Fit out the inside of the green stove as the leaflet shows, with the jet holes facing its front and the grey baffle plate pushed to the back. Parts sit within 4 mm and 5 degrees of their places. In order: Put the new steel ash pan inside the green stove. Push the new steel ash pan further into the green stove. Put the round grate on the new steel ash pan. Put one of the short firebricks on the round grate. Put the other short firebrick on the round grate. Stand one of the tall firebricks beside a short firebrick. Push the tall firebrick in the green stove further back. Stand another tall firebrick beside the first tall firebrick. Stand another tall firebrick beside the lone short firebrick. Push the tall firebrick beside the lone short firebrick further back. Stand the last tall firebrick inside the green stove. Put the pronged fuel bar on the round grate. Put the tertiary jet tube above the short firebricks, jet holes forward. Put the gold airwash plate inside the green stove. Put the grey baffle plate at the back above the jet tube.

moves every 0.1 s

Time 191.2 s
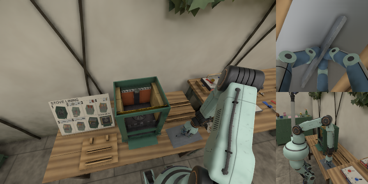C549 R593711327484599496473500596001t500489646i504505645m494505644e591564320 E490549

R500471501i474482476
R499456502500501501500m525484479
R498447504500501502500
R497443507500501502500
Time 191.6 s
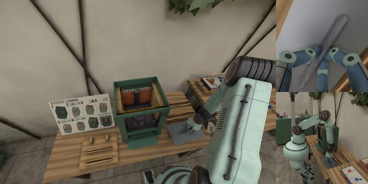C549 R592695329482598496474499597001t500489646i504505645m494505644e587550314 E490549

R496443509500501501500
R496443510500501501500
R496443511500501502500
R496444512500501502500
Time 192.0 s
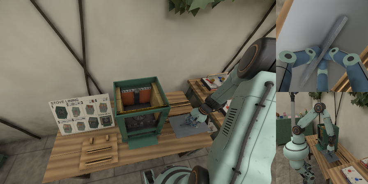C549 R590672333480598497476498597001t500489646i504505645m494505644e579533303 E490549

R495444512500501501500
R495444512499501501500
R495444512499501501500
R495444512499502501500
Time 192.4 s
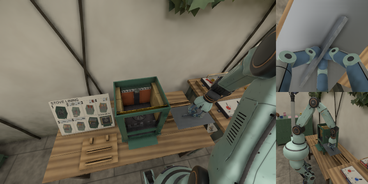C549 R588648338479598497477498597001t500489646i504505645m494505644e571521292 E490549

R494443512
R493444512500501501500
R491444512500501501500
R490446512499501501500
